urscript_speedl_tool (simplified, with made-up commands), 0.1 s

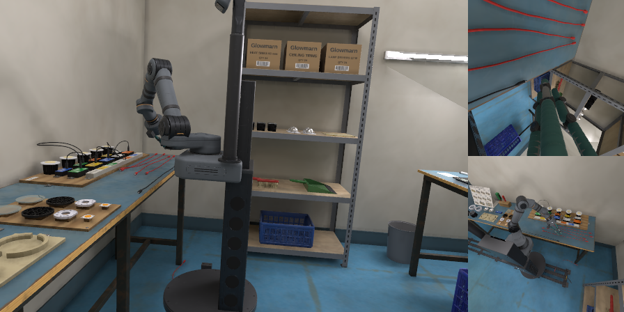R -345 248 1771, 28 71 64, -65 -35 67, 24. Base. Camera 1124, 1 16 99, 100 -6 0

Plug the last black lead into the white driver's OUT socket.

speedl(in_tool([0.015, -0.078, 0.022, -0.51, -0.36, -0.19]), a=5)
rq_move(207)
set_base([0.000, 0.000, 0.00])
